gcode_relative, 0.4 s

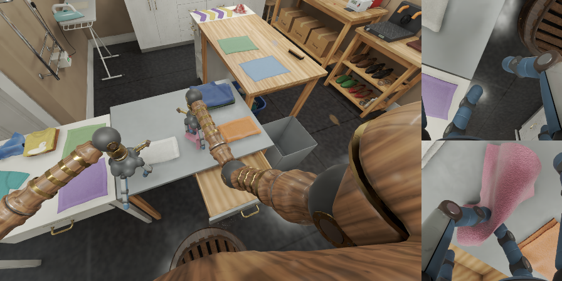R 732 -164 903, 0 0 -100, 0 -100 0, 6, tips 0 -15 176, 116 0 177, -1 11 176, -116 0 177. L 515 187 1016, 0 1 -100, -34 -94 -1, 50, tips 0 35 179, 143 0 160, 0 -35 179, -146 0 157. Base. Head -20 56. Camera 104 -22 1764, 52 -19 -83, -34 -94 0

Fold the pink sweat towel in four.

T1 G91 G1 X-0.1 Y-1.0 Z16.6 A-0.2 B-0.5 C3.0 S0.0
